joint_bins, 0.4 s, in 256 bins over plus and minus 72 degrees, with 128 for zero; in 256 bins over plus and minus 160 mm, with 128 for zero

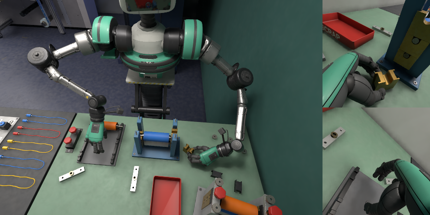R joints 75 66 -97 128 33 -68 78, 421 -198 100, -1 -5 -100, 100 -3 0, 59, tips 15 10 124, 24 83 126, 7 84 125, -10 40 66, -21 39 59. L joints 35 60 -56 75 133 -64 -41, 405 251 33, -46 -57 -68, -77 63 0, 31, tips 15 -25 124, 24 -70 125, 6 -72 125, -10 -40 66, -21 -39 59. Torso joints 360. Base. Camera 775 98 849, -62 -3 -78, -6 100 1

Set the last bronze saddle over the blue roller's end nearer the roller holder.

128 128 128 128 128 128 128 156 128 128 128 128 128 128 128 128 128 128 128 128 128 128 128 128 128 128 128 128 128 128 24 128 125 127 128 131 127 128 131 128 128 128 128 128 128 128 128 128 128 128
